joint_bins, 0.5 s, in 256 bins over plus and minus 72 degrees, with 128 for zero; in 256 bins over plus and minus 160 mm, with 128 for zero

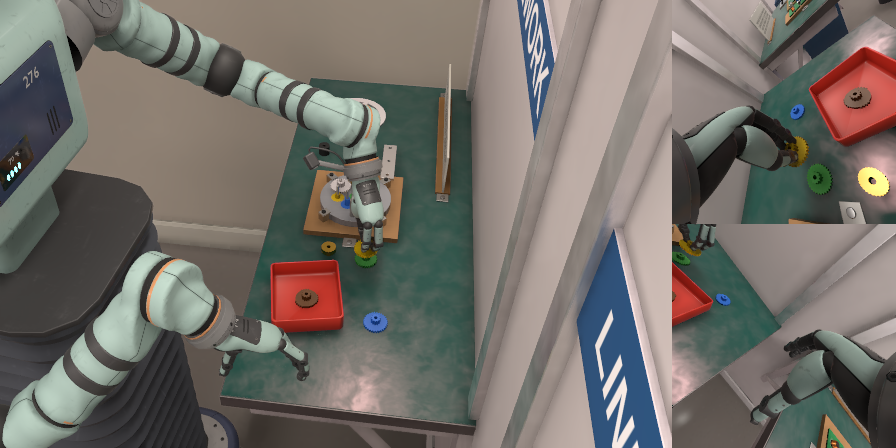R joints 17 14 -22 126 49 -118 58, 408 -114 163, 0 0 -100, 96 26 0, 81, tips 13 -10 103, 18 89 104, 3 90 105. L joints 25 42 -25 91 87 -73 -14, 479 229 76, 1 0 -100, -56 83 0, 5, tips 12 -31 104, 20 -49 106, 5 -48 105. Torso joints 334. Base. Camera 614 -592 928, -16 70 -70, 97 23 1

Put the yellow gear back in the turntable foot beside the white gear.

128 128 128 128 128 127 128 255 128 128 128 128 128 128 128 128 128 130 144 134 128 172 100 97 0 128 128 128 128 128 128 128 128 128 127 128 128 128
